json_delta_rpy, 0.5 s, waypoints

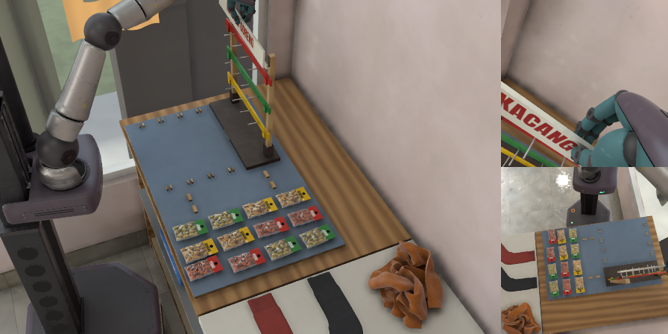R 639 335 491, 0 0 -100, 98 22 0, 1, tips 16 37 124, 24 54 125, 7 54 126, -10 42 56, -22 42 51. Base. Camera 360 -1272 1501, 14 69 -72, 98 -18 1

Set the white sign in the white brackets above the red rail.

{"arm": {"position": {"x": 25.2, "y": 7.1, "z": -15.8}, "rotation": {"roll": -1.2, "pitch": -1.3, "yaw": 0.6}, "grip": 0.00, "thumb": {"thumb_x": 1.4, "thumb_y": 16.2, "thumb_z": -6.1}, "index": {"index_x": -2.0, "index_y": -7.8, "index_z": -3.1}, "middle": {"middle_x": -1.2, "middle_y": -9.5, "middle_z": -4.9}, "ring": {"ring_x": -0.5, "ring_y": -0.5, "ring_z": 0.6}, "little": {"little_x": 0.4, "little_y": 0.0, "little_z": -0.1}}, "base": {"forward": -0.1, "left": -0.1, "turn_left": 0.0}}
